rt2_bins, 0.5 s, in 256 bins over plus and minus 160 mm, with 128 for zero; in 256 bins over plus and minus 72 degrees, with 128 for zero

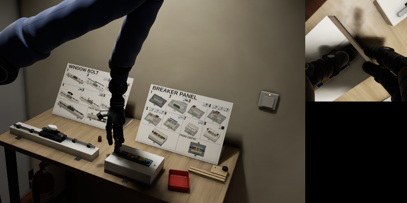R 221 -636 105, 1 -1 -100, 96 29 1, 22, tips 0 -24 177, 15 21 179, -15 22 178. Base. Camera -966 -582 829, 90 -15 -40, -12 -99 9

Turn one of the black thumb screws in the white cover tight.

0 119 136 128 128 129 218 218 128 128 128 128 128 128 128 128 128 128 128 128
